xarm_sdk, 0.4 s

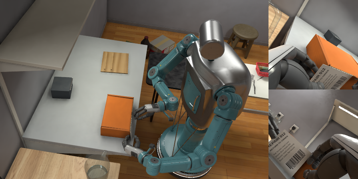R 499 68 852, 73 3 -68, 68 3 73, 13, tips 15 33 124, 21 60 125, 4 61 126. L 564 185 842, -26 -93 -25, -96 23 17, 22, tips 15 -28 125, 21 -65 125, 4 -65 125. Base. Camera 862 918 2054, -24 -65 -73, -96 25 10
right.set_servo_cartesian([499.2, 68.3, 852.2, 132.7, 0.1, 92.1])
right.set_gripper_position(116)
right.move_thumb(15.0, 32.6, 123.9)
right.move_index(20.9, 60.3, 125.3)
right.move_middle(4.1, 61.1, 125.7)
left.set_servo_cartesian([563.7, 185.0, 841.7, 146.8, -72.3, -71.3])
left.set_gripper_position(196)
left.move_thumb(14.8, -28.0, 124.7)
left.move_index(21.5, -65.2, 125.1)
left.move_middle(4.3, -65.2, 125.2)
base.move(0.0, 0.0, 0.0)

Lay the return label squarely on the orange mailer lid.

right.move_thumb(15.1, 32.5, 123.9)
right.move_middle(3.9, 60.8, 125.4)
left.set_servo_cartesian([563.5, 183.1, 841.0, 146.8, -72.3, -71.3])
left.set_gripper_position(165)
left.move_thumb(14.7, -31.9, 124.3)
left.move_index(20.5, -63.2, 125.1)
left.move_middle(4.3, -62.7, 125.2)
base.move(-0.1, 0.0, 0.0)
